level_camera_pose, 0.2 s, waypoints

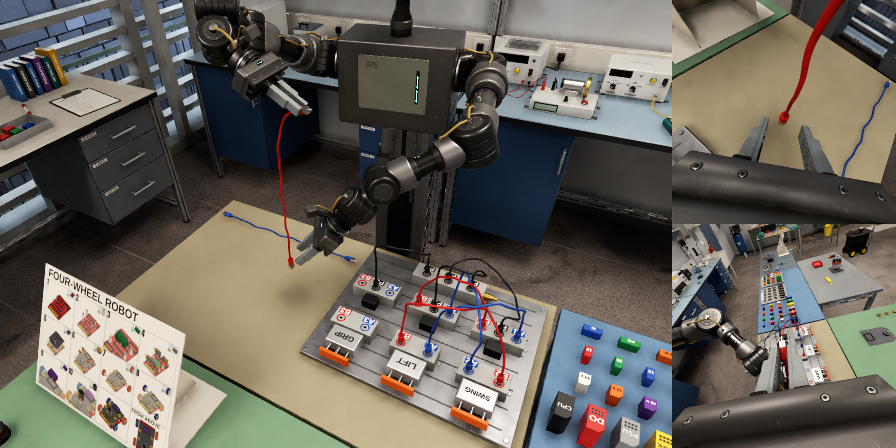R -90 375 844, 75 50 -43, -50 0 -87, 11. L -123 794 879, -71 71 0, 0 0 100, 43. Base. Camera 940, -3 62 78, 100 4 0
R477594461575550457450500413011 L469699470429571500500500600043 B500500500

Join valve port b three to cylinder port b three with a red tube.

R477594461575550457450500413000 L466702470429571499499500600035
